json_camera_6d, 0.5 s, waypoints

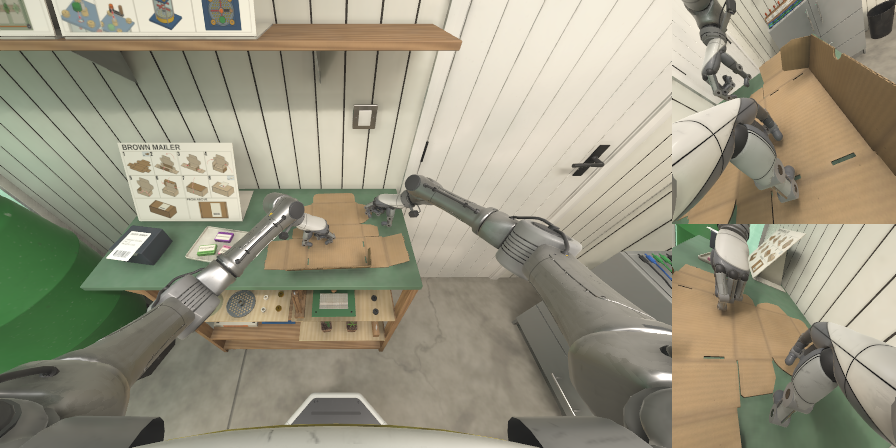R 156 -13 904, -22 67 71, -83 -51 22, 27, tips 15 21 122, 17 81 124, 6 47 81, -11 44 72. L -65 77 857, 0 66 75, -98 13 -11, 27, tips 15 -21 122, 17 -81 123, 6 -47 80, -11 -44 71. Base. Head 0 48. Camera 696, 0 -67 -74
{"right": {"position": [0.156, -0.013, 0.904], "rotation": [-0.510, 0.536, -0.673, -0.831, -0.510, 0.223], "gripper": 0.027, "thumb": [0.015, 0.021, 0.122], "index": [0.017, 0.081, 0.124], "middle": [0.006, 0.047, 0.081], "ring": [-0.011, 0.044, 0.072]}, "left": {"position": [-0.065, 0.077, 0.857], "rotation": [0.174, 0.737, -0.653, -0.985, 0.133, -0.112], "gripper": 0.027, "thumb": [0.015, -0.021, 0.122], "index": [0.017, -0.081, 0.123], "middle": [0.006, -0.047, 0.080], "ring": [-0.011, -0.044, 0.071]}, "base": [0.000, 0.000, 0.000], "head": [0.000, 0.837]}

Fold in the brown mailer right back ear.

{"right": {"position": [0.157, -0.007, 0.911], "rotation": [-0.513, 0.539, -0.668, -0.829, -0.513, 0.223], "gripper": 0.027, "thumb": [0.015, 0.021, 0.122], "index": [0.017, 0.081, 0.123], "middle": [0.006, 0.046, 0.080], "ring": [-0.011, 0.044, 0.072]}, "left": {"position": [-0.066, 0.089, 0.867], "rotation": [0.175, 0.733, -0.658, -0.984, 0.117, -0.131], "gripper": 0.032, "thumb": [0.015, -0.021, 0.123], "index": [0.015, -0.092, 0.127], "middle": [0.006, -0.047, 0.080], "ring": [-0.011, -0.044, 0.071]}, "base": [0.000, 0.000, 0.000], "head": [0.000, 0.836]}
